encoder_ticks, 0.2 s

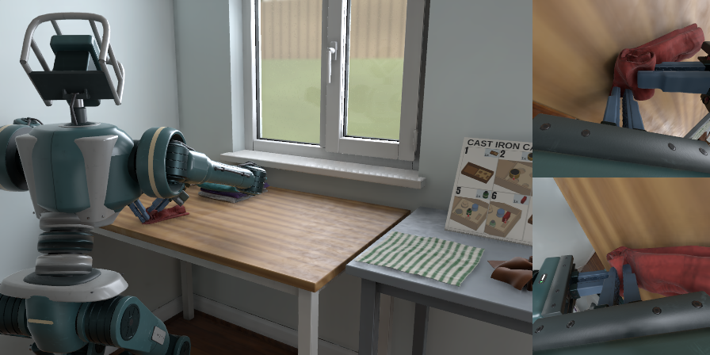R joints 67 33 -78 91 -62 77 12, 385 -19 791, -47 59 -66, 41 -51 -75, 8. L joints 97 32 -113 127 68 -43 119, 342 -6 781, 13 -49 -86, 24 -83 50, 6. Torso joints 262. Base. Camera -1077 -688 1291, 95 18 -24, 18 -98 -1
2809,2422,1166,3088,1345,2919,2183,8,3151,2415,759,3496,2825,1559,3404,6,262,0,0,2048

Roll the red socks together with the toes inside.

2809,2422,1166,3091,1345,2917,2184,6,3150,2414,759,3495,2825,1560,3404,8,261,0,0,2048
